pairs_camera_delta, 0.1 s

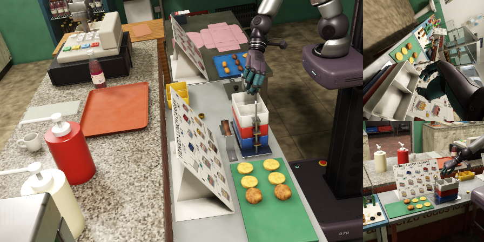R 252 -118 1237, -30 83 47, 7 51 -86, 24, tips 15 27 125, 24 66 125, 7 66 125, -10 41 62, -22 39 56. Base. Camera 872, -13 -82 -56

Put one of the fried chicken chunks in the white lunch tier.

position x=+2 y=-8 z=-60 rotation rx=-1.4 ry=+7.0 rz=+3.4 grip=-2 thumb thumb_x=+0 thumb_y=+0 thumb_z=+0 index index_x=+0 index_y=-1 index_z=+0 middle middle_x=+0 middle_y=+0 middle_z=+0 ring ring_x=+0 ring_y=+0 ring_z=+2 little little_x=+0 little_y=+0 little_z=+2 | base forward=+0 left=+0 turn_left=+0.0
